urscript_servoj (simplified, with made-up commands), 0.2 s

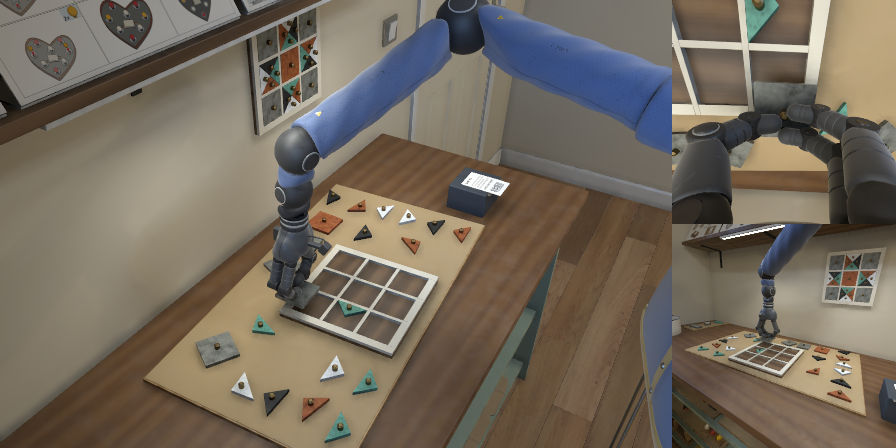R joints 101 32 -122 90 -62 8 70, 850 -219 64, 4 2 -100, 21 98 2, 0, tips 0 -14 159, 15 13 161, -15 4 157. Torso joints 775. Base. Camera 445 764 1004, 24 -78 -58, -96 -29 -1
servoj([1.7594, 0.5530, -2.1242, 1.5703, -1.0834, 0.1314, 1.2294])
rq_move(255)
set_thumb([0.000, -0.014, 0.159])
set_index([0.015, 0.013, 0.161])
set_middle([-0.015, 0.004, 0.157])
set_torso([0.775])
set_base([0.000, 0.000, 0.0000])

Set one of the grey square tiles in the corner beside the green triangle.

servoj([1.7581, 0.5922, -2.1145, 1.6469, -1.0766, 0.0953, 1.2428])
set_thumb([0.000, -0.008, 0.154])
set_index([0.015, 0.003, 0.156])
set_base([0.000, 0.000, -0.0004])
